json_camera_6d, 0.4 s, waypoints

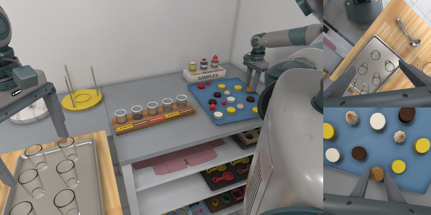R 496 -113 1202, 4 83 56, -41 -50 77, 41. L -258 96 451, 4 83 56, -37 53 -76, 128. Base. Camera 637, -4 -83 -56
{"right": {"position": [0.496, -0.113, 1.202], "rotation": [-0.913, 0.261, -0.315, -0.406, -0.497, 0.766], "gripper": 0.041}, "left": {"position": [-0.258, 0.096, 0.451], "rotation": [0.928, 0.179, -0.327, -0.371, 0.529, -0.763], "gripper": 0.128}, "base": [0.000, 0.000, 0.000]}

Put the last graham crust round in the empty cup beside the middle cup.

{"right": {"position": [0.437, -0.161, 1.145], "rotation": [-0.909, 0.260, -0.325, -0.415, -0.502, 0.759], "gripper": 0.040}, "left": {"position": [-0.258, 0.097, 0.450], "rotation": [0.928, 0.180, -0.326, -0.371, 0.531, -0.762], "gripper": 0.128}, "base": [0.000, 0.000, 0.000]}
